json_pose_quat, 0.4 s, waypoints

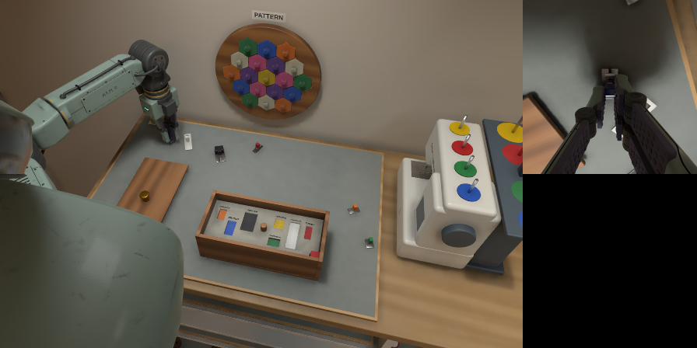R 784 163 38, 1 0 -100, 89 -45 1, 9. Base. Camera 70 -277 788, 64 15 -76, 23 -97 0
{"arm": {"position": [0.784, 0.163, 0.038], "rotation": [0.003, 0.851, 0.525, 0.005], "gripper": 0.009}, "base": [0.000, 0.000, 0.000]}

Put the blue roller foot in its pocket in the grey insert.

{"arm": {"position": [0.777, 0.156, 0.077], "rotation": [-0.001, 0.858, 0.514, 0.003], "gripper": 0.000}}
